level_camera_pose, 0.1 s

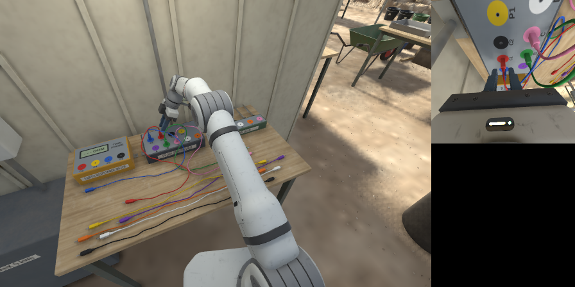R -252 611 695, -46 87 -19, 40 1 -92, 24. Base. Camera 732, 0 72 69, 100 0 0
R437653424454587481540501408024 B500500500

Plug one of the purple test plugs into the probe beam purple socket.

R440640425459590483540501408024
